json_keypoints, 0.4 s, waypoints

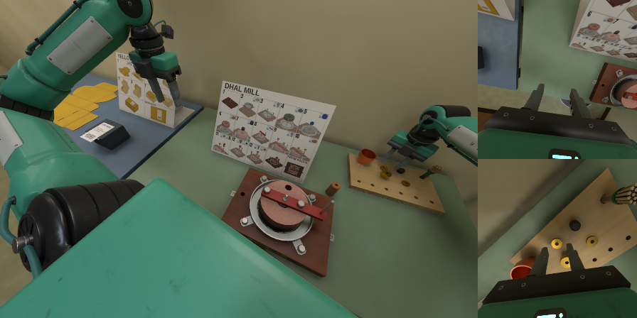R 772 -232 62, 0 0 -100, -34 -94 0, 38. L 367 460 300, 0 0 -100, 17 -99 0, 53. Base. Camera 119 45 547, 54 36 -76, 56 -83 0
{"right": {"points": [772.0, -231.9, 181.7, 781.7, -205.2, 61.7, 762.1, -259.2, 61.8]}, "left": {"points": [367.0, 460.8, 420.3, 373.6, 424.2, 300.4, 360.9, 496.6, 300.2]}, "base": [0.0, 0.0, 0.000]}

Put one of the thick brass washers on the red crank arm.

{"right": {"points": [773.1, -231.6, 152.7, 782.9, -204.8, 32.6, 763.3, -258.9, 32.8]}, "left": {"points": [367.3, 460.7, 420.3, 373.7, 424.1, 300.4, 361.1, 496.5, 300.2]}, "base": [-0.1, 0.1, 0.000]}
